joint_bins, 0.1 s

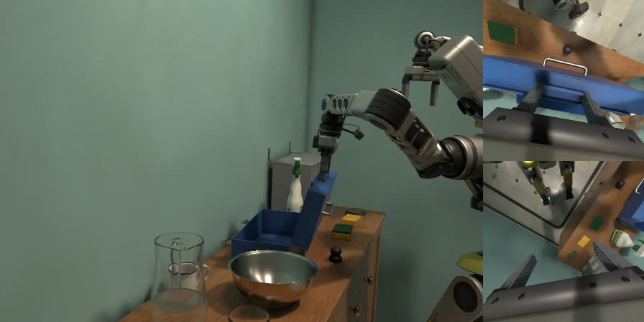R joints 154 2 -114 65 -25 104 -123, 341 16 483, 0 0 -100, 0 100 0, 110. L joints 43 129 -33 126 -63 85 -117, 240 442 266, 6 7 -100, -79 61 0, 70. Torso joints 384. Camera -985 1195 526, 92 -36 -16, -36 -93 3

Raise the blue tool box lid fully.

128 128 128 128 128 128 128 255 128 128 128 128 128 128 128 194 128
